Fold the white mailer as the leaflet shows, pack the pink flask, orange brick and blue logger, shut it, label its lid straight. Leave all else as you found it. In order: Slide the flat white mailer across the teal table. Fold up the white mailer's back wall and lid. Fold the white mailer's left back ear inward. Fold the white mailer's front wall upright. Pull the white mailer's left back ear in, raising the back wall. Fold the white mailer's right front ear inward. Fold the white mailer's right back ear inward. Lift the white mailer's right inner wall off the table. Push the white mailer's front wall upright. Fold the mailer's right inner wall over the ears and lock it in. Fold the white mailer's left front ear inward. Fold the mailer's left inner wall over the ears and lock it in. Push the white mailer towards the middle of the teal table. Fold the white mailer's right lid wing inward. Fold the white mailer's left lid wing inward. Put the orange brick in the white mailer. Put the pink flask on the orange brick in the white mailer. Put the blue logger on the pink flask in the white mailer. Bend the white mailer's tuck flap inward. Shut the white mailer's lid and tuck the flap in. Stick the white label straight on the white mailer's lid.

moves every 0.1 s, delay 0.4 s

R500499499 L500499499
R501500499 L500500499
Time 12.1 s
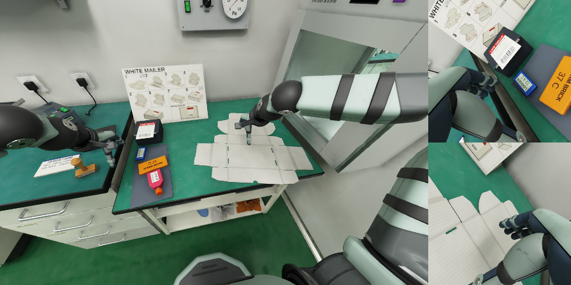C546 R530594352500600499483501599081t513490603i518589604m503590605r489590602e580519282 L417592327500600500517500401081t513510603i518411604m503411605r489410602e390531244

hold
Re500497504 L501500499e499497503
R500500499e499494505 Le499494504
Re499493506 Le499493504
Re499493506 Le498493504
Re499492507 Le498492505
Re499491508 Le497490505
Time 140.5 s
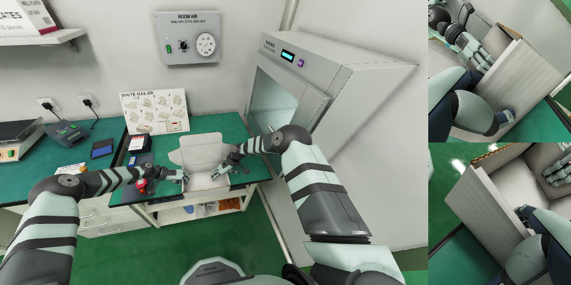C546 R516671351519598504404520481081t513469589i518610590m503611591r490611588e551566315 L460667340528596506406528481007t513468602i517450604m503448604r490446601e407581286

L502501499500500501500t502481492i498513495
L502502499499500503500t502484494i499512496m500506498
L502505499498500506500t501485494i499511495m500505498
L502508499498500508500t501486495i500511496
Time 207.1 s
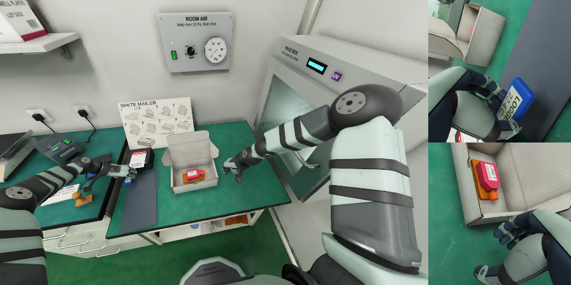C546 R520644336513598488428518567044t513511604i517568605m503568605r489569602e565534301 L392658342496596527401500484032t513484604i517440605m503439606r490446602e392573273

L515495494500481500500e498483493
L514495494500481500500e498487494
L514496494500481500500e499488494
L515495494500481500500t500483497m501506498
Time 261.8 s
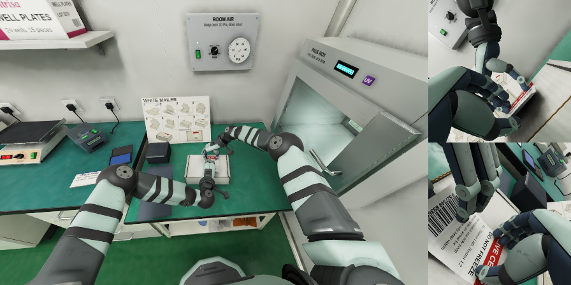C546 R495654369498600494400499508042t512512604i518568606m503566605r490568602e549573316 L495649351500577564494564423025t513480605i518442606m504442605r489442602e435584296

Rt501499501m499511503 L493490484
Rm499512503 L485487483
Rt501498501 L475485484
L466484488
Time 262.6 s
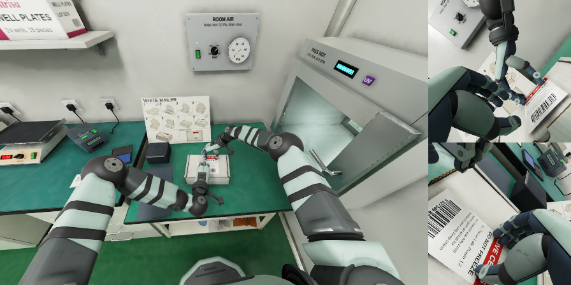C546 R495654369498600494400499508042t512513605i518568606m503567605r490568602e549573316 L488643342500577564494564424025t513479605i518442606m504442605r489442602e432575297

hold
Rt501498500
hold
Rm499512503 L499501500
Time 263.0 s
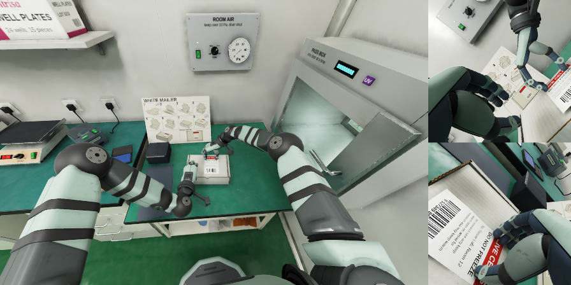C546 R495654370498600494400499508044t512511605i518568606m503567605r490568602e549573316 L477639340500577564494564424025t513479605i518442606m504442605r489442602e429562295

L500501501
L500501501
Rm500512502
Rt500501500
hold
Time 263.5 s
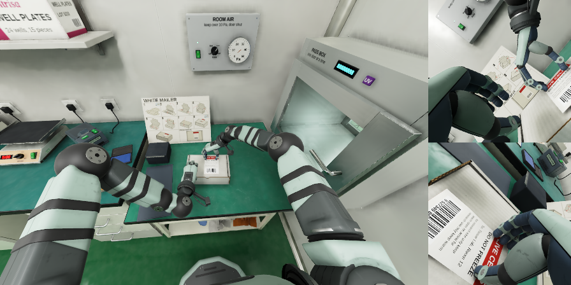C546 R495654370498600494400499508044t513511605i518568606m503567605r490568602e549573316 L477639340500577564494564424025t513479605i518442606m504442605r489442602e428563295

R501507497t499501500
R500504497
R500501496t499501500
R500496493
R500495488m499507501
R500496483m500499500
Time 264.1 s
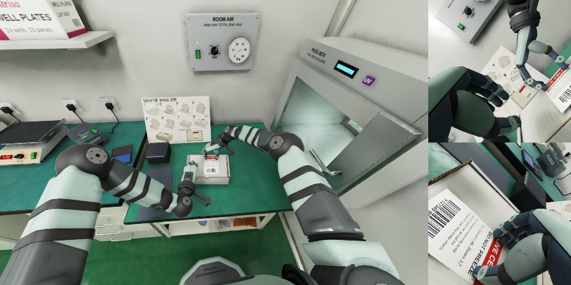C546 R496654370498600494400499508045t513510605i518568606m503568605r490568602e549573316 L477639341500577564494564423025t513479605i518442606m504442605r489442602e428563295

R501501484m500491499
R502507489m501490498
R501508494
R500507497m500496499
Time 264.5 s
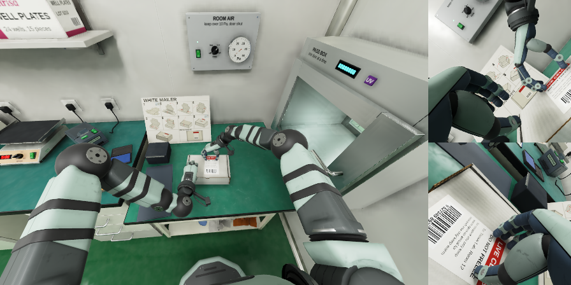C546 R496653366499600493400500508050t512511605i518568606m503579607r490568602e551570314 L477639340500577564494564423025t513479605i518442606m504442605r489442602e429563294

R501503497m500496500
R502498495m500499501
R502495492t501506499i499497499m500499500
R500493487t501500500i499500500m500499500
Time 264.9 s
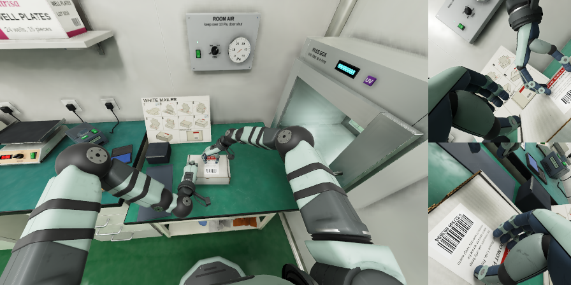C546 R496654363499600493400499508045t512511605i518568606m503570605r490568602e553567315 L477639340500577564494564423025t513479605i518442606m504442605r489442602e429563294

R500497484t500499500e508495499
R500504486i500501500
R500508491
R500507496
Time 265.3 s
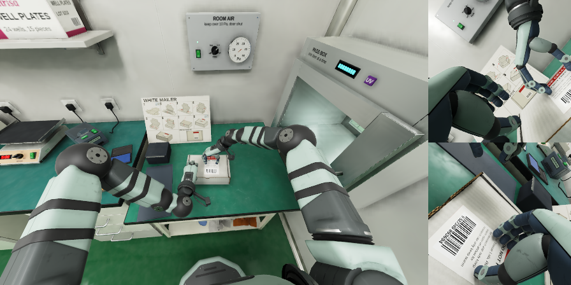C546 R496653361499600492400500508043t512512605i518567606m503568605r490568602e554565314 L477639340500577564494564423025t513479605i518442606m504442605r489442602e429563294

hold
R501499497m500501501
R501496494m501502501
R500493488
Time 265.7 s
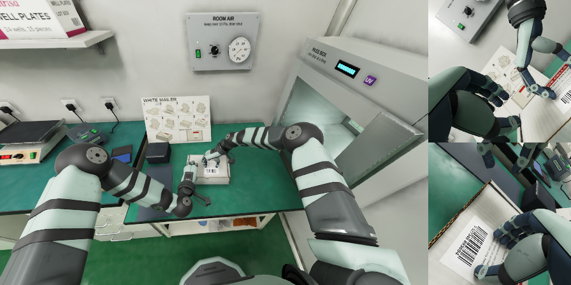C546 R496654356499600493400500508043t513511604i517567605m503567605r490568602e557564314 L477639340500577564494564423025t513479605i518442606m504442605r489442602e429562294

R500494484
R500500483
R500506487m499500500
R500509493
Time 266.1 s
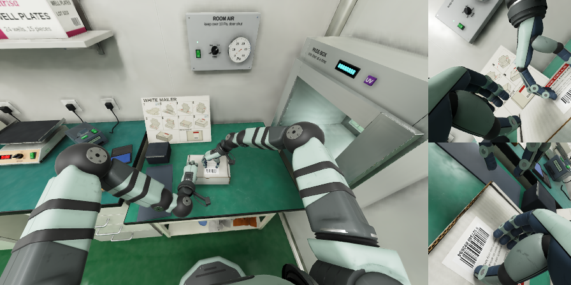C546 R496654355499600492400500508044t513511604i517567605m503568605r490568602e557563314 L477639340500577564494564423025t513479605i518442606m504442605r489442602e429563294

hold
R501501499
R504497499
R508493498m500500501
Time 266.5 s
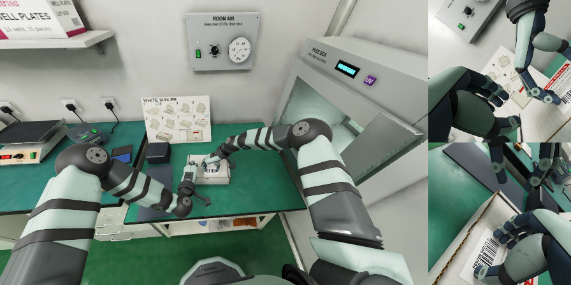C546 R496653349499600493400500508044t512511604i517567605m504568605r490568602e559560313 L477639340500577564494564423025t513479605i518442606m504442605r489442602e429563294

R512492498
R515497498
R514503498
R509508498
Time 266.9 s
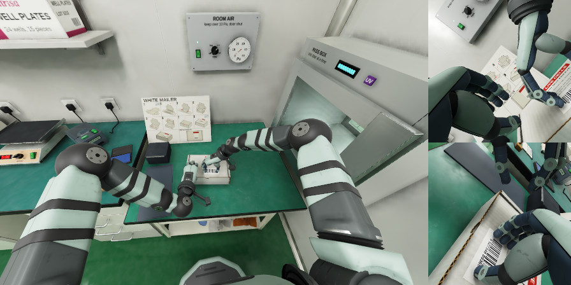C546 R496654349499600492400500508044t512511604i517567605m503568605r490568602e560560313 L477639340500577564494564423025t513479605i518442606m504442605r489442602e429563294

R504508499
hold
R501500501
R501495503
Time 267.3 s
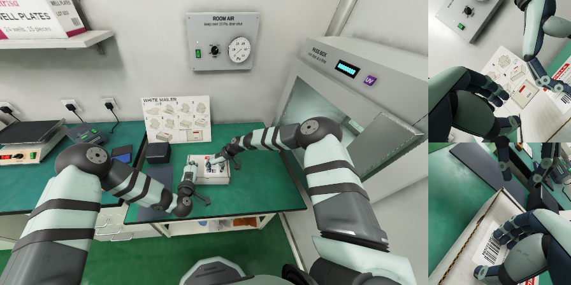C546 R501652348499600492400500508044t512511604i517567605m503568606r490568602e564558312 L477639340500577564494564423025t513479605i518442606m504442605r489442602e429563294

R501493510m500501500
R499493518
R499498519
R499505515
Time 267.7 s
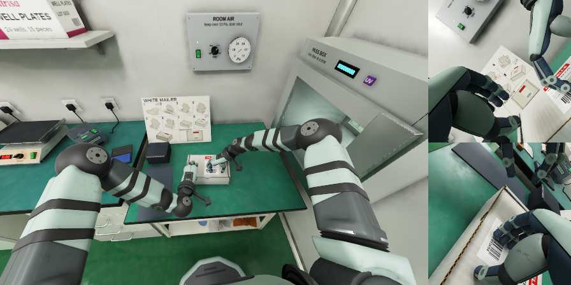C546 R503654348499600492400499508044t512511604i517567605m503567605r490568602e564559313 L477639340500577564494564423025t513479605i518442606m504442605r489442602e429563294

R500509509
R500507503m500499500
R501503500
R501499500
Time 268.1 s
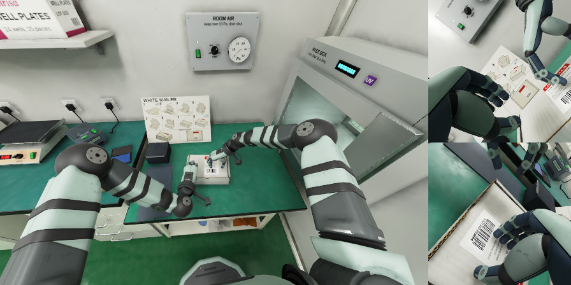C546 R503652355499600492400500508044t512511604i517567605m503568605r490568602e562561313 L477639340500577564494564423025t513479605i518442606m504442605r489442602e429563294

R501495505m499501501
R500492514m499501501
R500494519
R500500521
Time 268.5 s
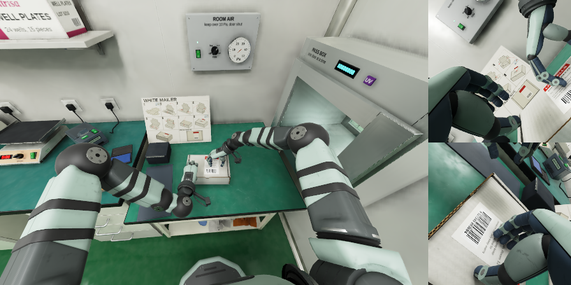C546 R503654358499600493400499508044t512511604i517567605m504567604r490568602e560564314 L477639340500577564494564424025t513479605i518442606m504442605r489442602e429563294

R499505517
R499508508
R500507501
R502504499m500501501
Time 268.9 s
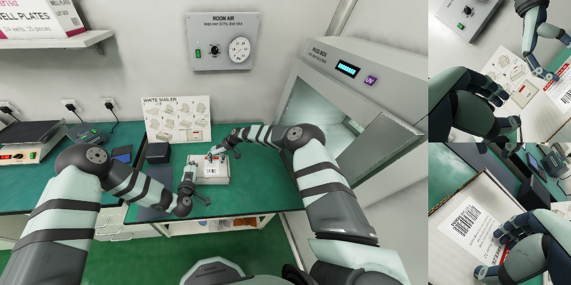C546 R503652363499600492400500508044t512511604i517567605m503568605r490568602e558565314 L477639340500577564494564423025t513479605i518442606m504442605r489442602e429563294

R502500499
R502493499m500502501
R501491499
R500493498
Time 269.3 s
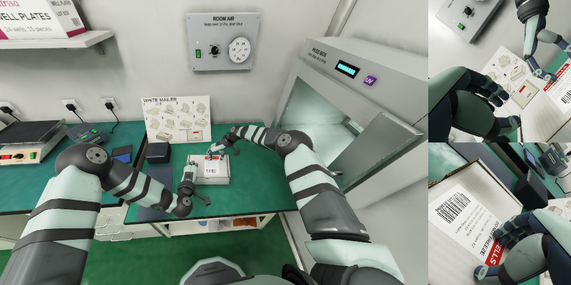C546 R502654368499600493400499508043t512511604i517567605m503566604r490568602e554571315 L477639340500577564494564423025t513479605i518442606m504442605r489442602e429563294

Rm500499500
Rm500499500
hold
R502497498500501500500t500497500i500504500m500504500r500503500 Lt500503500i500497500m500497500r500496500
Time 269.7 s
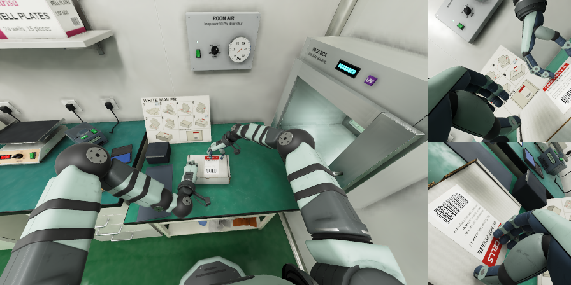C546 R503652368499600492400500508044t512511604i517567605m503568605r490568602e555569314 L477639340500577564494564423025t513479605i518442606m504442605r489442602e429563294

R507493496500503500500t500493500i500507500m500507500r500507500 L499499499t500507500i500493500m500493500r500493500
R515487493500507500500t500490500i500510500m500510500r500510500 L498498499t500510500i500490500m500490500r500490500
R522480490500511500500t500488500i500511500m500511500r500511500 L497497499t500511500i500489500m500489500r500489500
R525478489500513500500t500488500i500511500m500511500r500511500 L496496500t500512500i500489500m500489500r500489500
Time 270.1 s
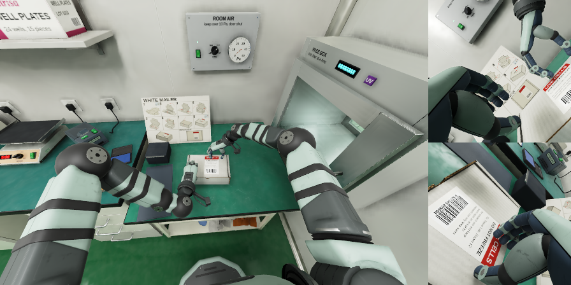C546 R503651368500600492400500508044t512511604i517567605m503568605r490568602e555569315 L477639340500577564494564423025t513479605i518442606m504442605r489442602e429562294

R525479488500515500500t500489499i500510500m500511500r500508500e531477488 L496496500t500512500i500489500m500489500r500489500
R520484489500517500500t500492499i500508499m500509500r500508500e528483488 L495497500t500512500i500489500m500489500r500489500
R516488490500517500500e523487489 L495497501t500512500i500489500m500488500r500491500
R513492490500517500500r500504500 L495496501t500511499i500489499m500488500r500491500
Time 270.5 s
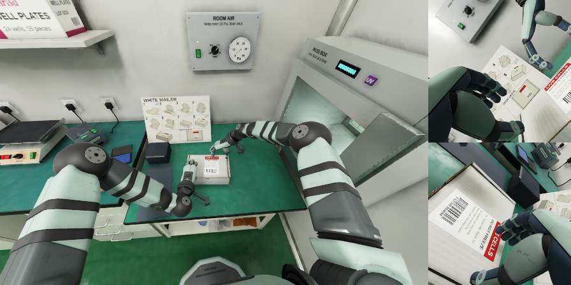C546 R509646366499600492402500518063t512502605i517577605m503577606r490578602e563561312 L476638340500577564494564423043t513488605i518433606m503433605r489432602e428562293

R512493490500517499500 L495496501t500508498i500493498r500491500
R512493491500517499500 L495497500t500504499
R511493491500517500500 L495497500
R511493491500517500500 L495496500
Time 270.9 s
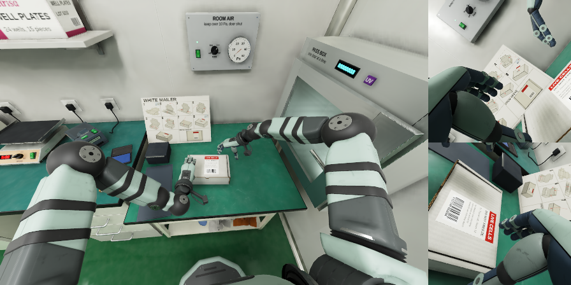C546 R518639362497600493409500541081t512491604i518588605m503589606r490589602e575552307 L474637341500577564494564423072t513503605i518418606m503419606r489419602e427560293

R512493491500517500500 L495496500
R512493490500518500500 L495496500
R512493490500518500500 L495497501
R511493491500517500500 L495497501
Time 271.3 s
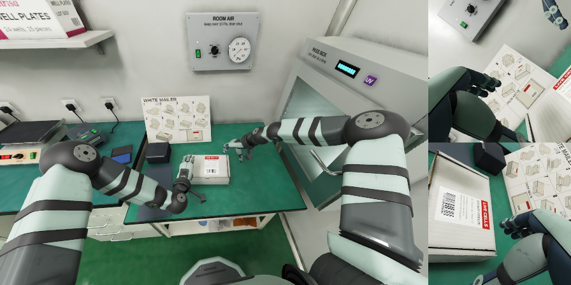C546 R523637358496600494423500563081t512490603i518589604m503590606r490590602e582547302 L473636342500577564494564423081t513511603i518414605m503411606r489410602e425559292

R511493491500517500500 L495496500
R509495492500513500500 L496497500
R504497495500506500500
hold
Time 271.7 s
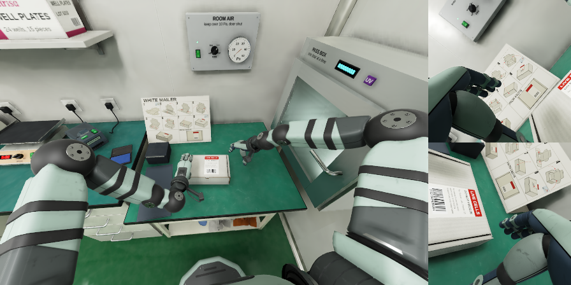C546 R528634355494600495442500582081t512490603i518589604m503590606r490590602e587543298 L471634342500577564494564423081t513511603i518415605m503411606r489410602e424557292

hold
hold
hold
L499499497
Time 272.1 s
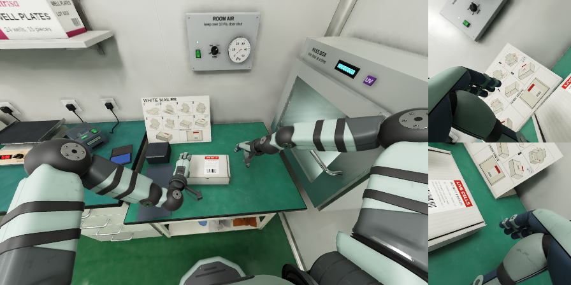C546 R532632352493600497458500591081t512490603i518589604m503590606r490590602e590541295 L470634343500577564494564423081t513511603i518415605m503411606r489410602e422556291

L499498497
hold
hold
L499500498
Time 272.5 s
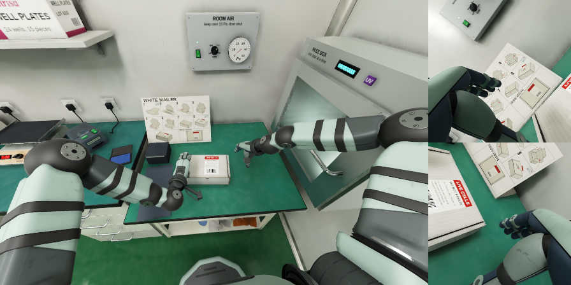C546 R532632352493600496458500591081t512490603i518589604m503590606r490590602e589541295 L470634343500577564494564423081t513511603i518415605m503411606r489410602e422556291

hold
hold
hold
hold
hold
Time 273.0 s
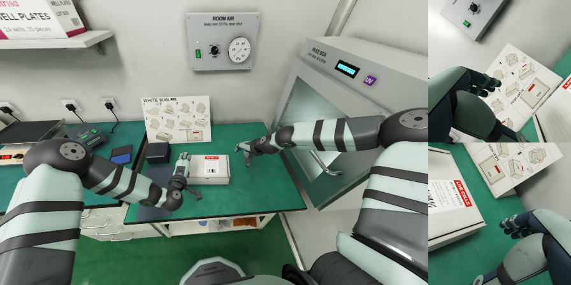C546 R532632352493600496458500591081t512490603i518589604m503590606r490590602e589541295 L469633343500577564494564423081t513511603i518415605m503411606r489410602e423556291

hold
hold
hold
hold
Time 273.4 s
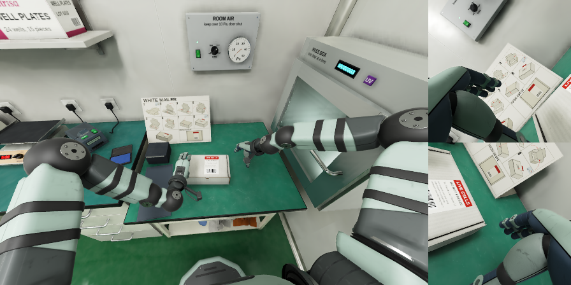C546 R532632352493600496458500591081t512490603i518589604m503590606r490590602e589541295 L469633343500577564494564423081t513511603i518415605m503411606r489410602e423556291

hold
hold
hold
hold
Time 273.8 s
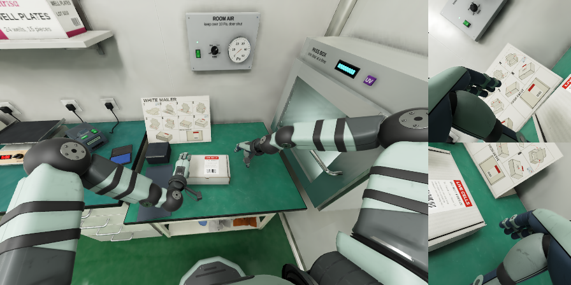C546 R532632352493600496458500591081t512490603i518589604m503590606r490590602e589541295 L469633343500577564494564423081t513511603i518415605m503411606r489410602e423556291

done
